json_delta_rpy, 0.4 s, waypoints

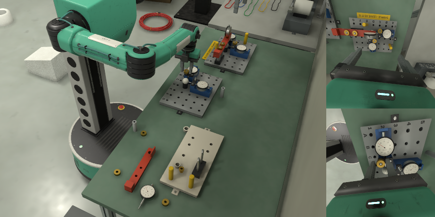R 470 105 88, 0 0 -100, 98 19 0, 32. L 551 502 272, 0 0 -100, 0 100 0, 110. Base. Camera 1019 -975 1028, -38 60 -71, 85 53 0

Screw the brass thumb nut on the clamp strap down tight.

{"right": {"position": {"x": 0.1, "y": 0.5, "z": 0.4}, "rotation": {"roll": -0.1, "pitch": 0.1, "yaw": 49.4}}, "left": {"position": {"x": 0.0, "y": -0.1, "z": 0.0}}, "base": {"forward": 0.2, "left": 0.1, "turn_left": 0.0}}
